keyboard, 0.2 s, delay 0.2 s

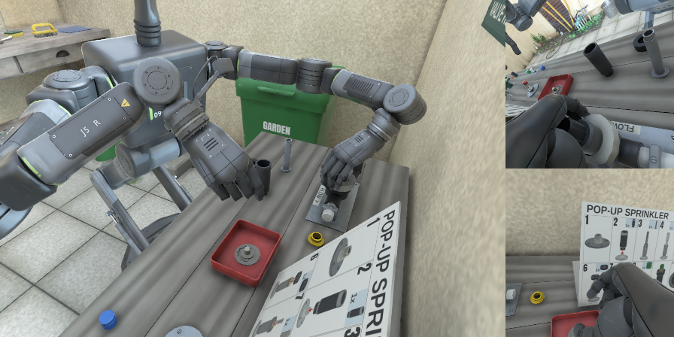R 0 321 392, 35 90 24, 57 0 -82, 24, tips 15 20 124, 16 74 125, 7 44 74, -10 40 66, -22 39 59. L 233 434 568, 0 100 -1, 96 1 26, 67, tips 17 -7 125, 19 -90 125, 3 -88 125, -13 -83 122, -28 -84 109. Base. Camera 511, 1 58 81, 100 -2 0

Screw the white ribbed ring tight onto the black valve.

R> x1 L> d1 x15
